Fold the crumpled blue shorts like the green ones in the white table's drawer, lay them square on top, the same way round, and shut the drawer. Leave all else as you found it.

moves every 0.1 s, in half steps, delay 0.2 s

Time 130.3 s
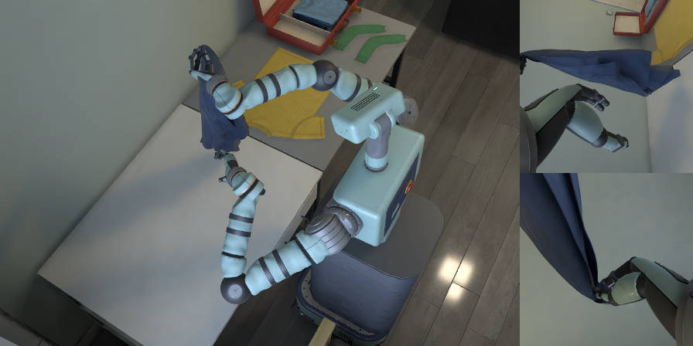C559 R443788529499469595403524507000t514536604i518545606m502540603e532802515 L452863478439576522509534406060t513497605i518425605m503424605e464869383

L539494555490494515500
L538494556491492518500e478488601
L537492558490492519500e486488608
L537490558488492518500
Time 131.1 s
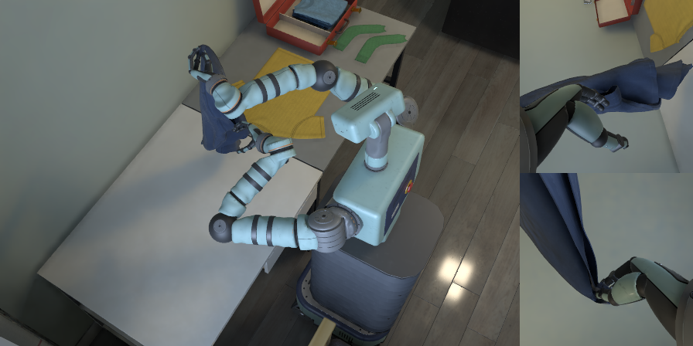C559 R443788529499469595403524507000t514536604i518545606m502540603e532803514 L466860503420560503513521403060t513497605i518425605m503424605e457860428

L532490560488492518500
L529490556488494518500
L524492544492496516500
L517492532494496511500
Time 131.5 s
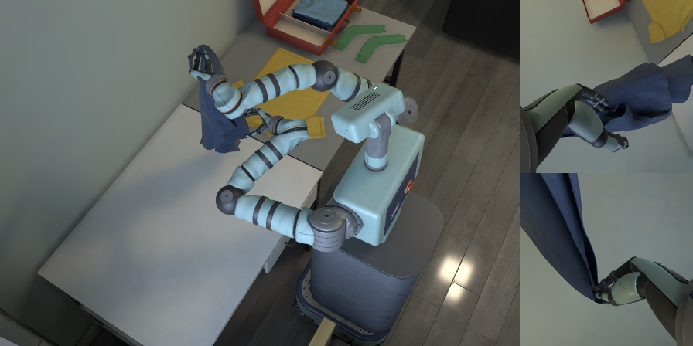C559 R443788529499469595403524507000t514536604i518545606m502540603e532803514 L471859516412547492516514402060t513497605i518425605m503424605e463856447

L512494516497498505500
hold
hold
hold
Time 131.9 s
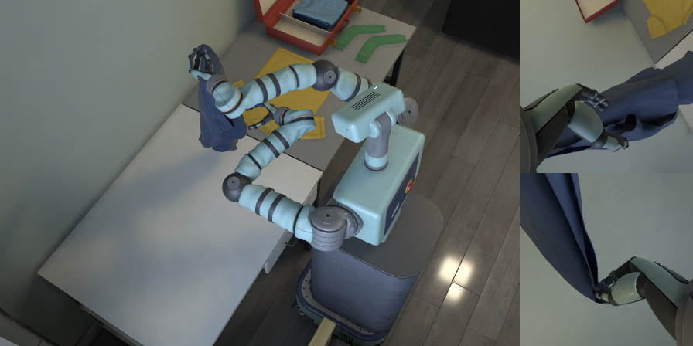C559 R443788530499469595403524507000t514536604i518545606m502540603e532803514 L473858520410542489517512402060t513497605i518425605m503424605e466855452

hold
hold
hold
hold
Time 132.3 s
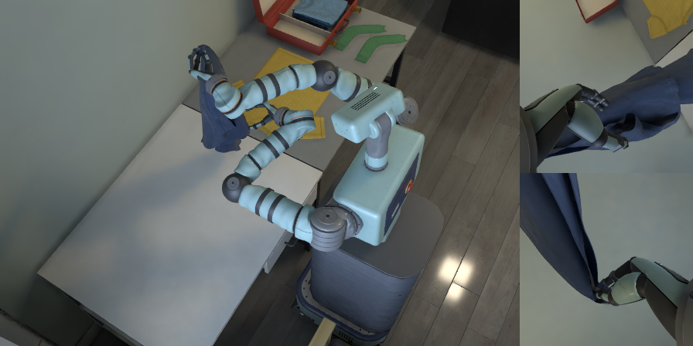C559 R443788529499469595403524507000t514536604i518545606m502540603e532803514 L473858520410542490517512402060t513497605i518425605m503424605e466855452

hold
L503496499
hold
hold
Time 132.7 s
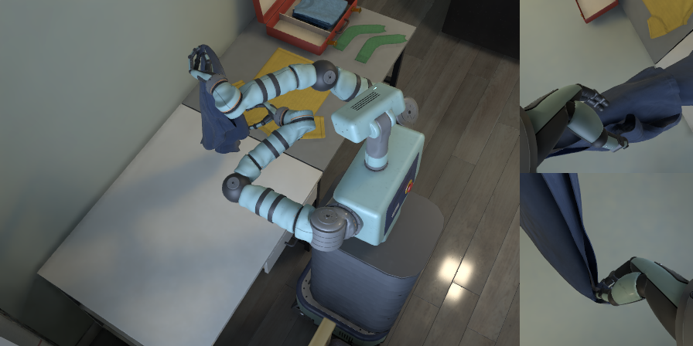C559 R443788529499469595403524507000t514536604i518545606m502540603e532803514 L473858520410542490517512402060t513497605i518425605m503424605e466855452

hold
hold
hold
hold
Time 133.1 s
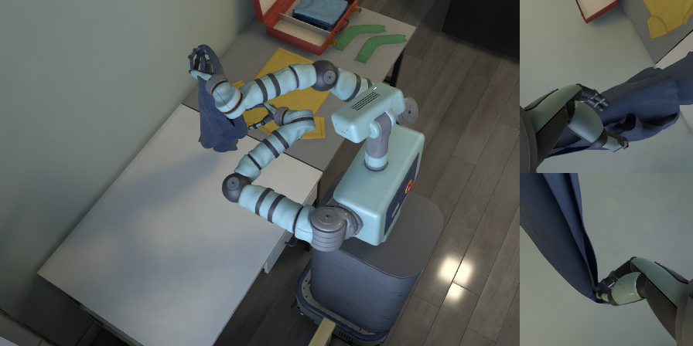C559 R443788529499469595403524507000t514536604i518545606m502540603e532803514 L473858520410542490517512402060t513497605i518425605m503424605e466855452

hold
hold
hold
hold
